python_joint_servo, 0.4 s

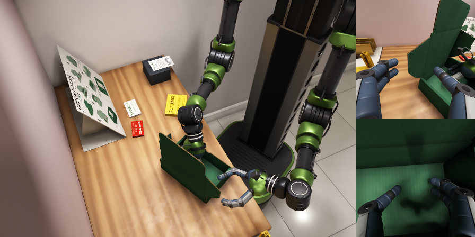R joints -16 5 91 32 -65 92, 571 -47 22, 43 -6 -90, -1 -100 6, 60, tips 0 -38 145, 12 38 146, -12 39 146. L joints 18 11 85 78 -104 13, 612 162 168, 69 -66 -29, -70 -72 0, 72, tips 0 45 145, 12 -44 147, -12 -44 147. Torso joints 658. Base. Camera 1060 364 1158, -46 -41 -79, -66 75 -1
right.servo_j([-0.286, 0.080, 1.592, 0.552, -1.141, 1.597])
right.gripper.move(0.060)
right.move_thumb(0.000, -0.038, 0.145)
right.move_index(0.012, 0.038, 0.146)
right.move_middle(-0.012, 0.039, 0.146)
left.servo_j([0.315, 0.187, 1.477, 1.356, -1.819, 0.234])
left.gripper.move(0.072)
left.move_thumb(0.000, 0.045, 0.145)
left.move_index(0.012, -0.044, 0.147)
left.move_middle(-0.012, -0.044, 0.147)
torso.move(0.658)
base.move(0.000, 0.000, 0.000)

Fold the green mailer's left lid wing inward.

right.servo_j([-0.284, 0.083, 1.551, 0.561, -1.119, 1.578])
right.gripper.move(0.061)
right.move_thumb(0.000, -0.042, 0.146)
right.move_middle(-0.012, 0.035, 0.148)
left.servo_j([0.296, 0.189, 1.476, 1.355, -1.801, 0.240])
torso.move(0.657)
